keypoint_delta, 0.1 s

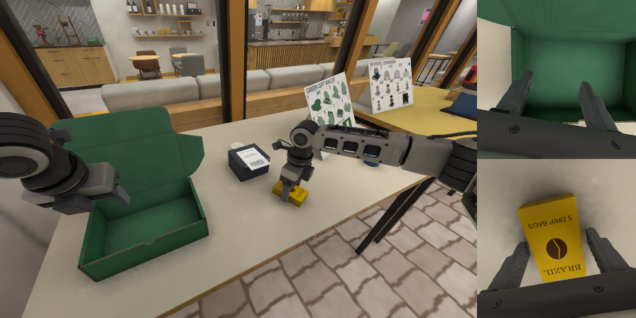R 171 432 406, 0 100 0, 64 0 77, 73. L -283 306 253, -9 93 37, 97 0 25, 60. Base. Head -18 37. Camera 454, 0 60 80, 100 0 0

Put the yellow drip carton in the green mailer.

R500500500515500518485500483 B500500500 E500500
